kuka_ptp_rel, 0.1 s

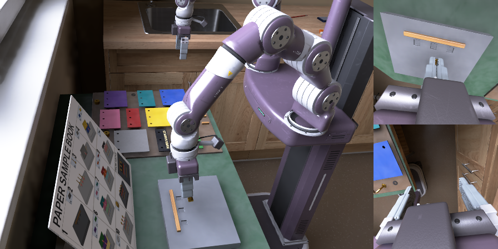R joints 40 12 25 103 0 40 -40, 336 -415 939, 0 0 -100, 0 -100 0, 94. L joints 17 34 17 91 -10 43 -9, 448 331 881, -10 9 -99, -1 -100 -9, 5. Torso joints 666. Base. Camera 623 941 1555, -20 -79 -59, -98 19 8

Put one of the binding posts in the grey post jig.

L: PTP_REL {A1 1.04, A2 2.29, A3 -0.99, A4 -2.93, A5 -0.29, A6 1.94, A7 -1.09}
L: GRIP(0.0)
